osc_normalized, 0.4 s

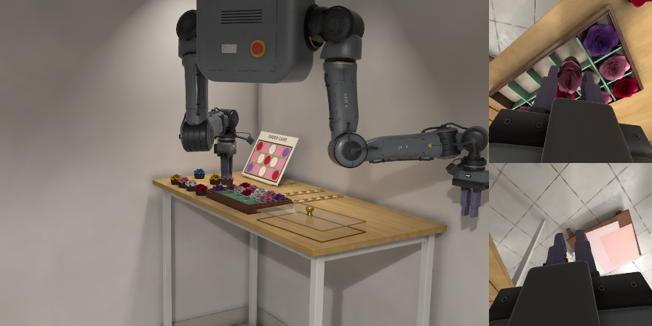R 201 -590 887, 0 0 -100, -28 -96 0, 16. L 306 302 883, 0 0 -100, 95 30 0, 34. Base. Camera -1572 -919 1299, 84 51 -16, 52 -85 1

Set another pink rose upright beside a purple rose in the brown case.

[0.000, 0.000, 0.000, 0.000, 0.000, 0.000, 0.66, -0.008, 0.000, -0.145, 0.000, 0.000, 0.000, 0.34, 0.000, 0.000, 0.000]
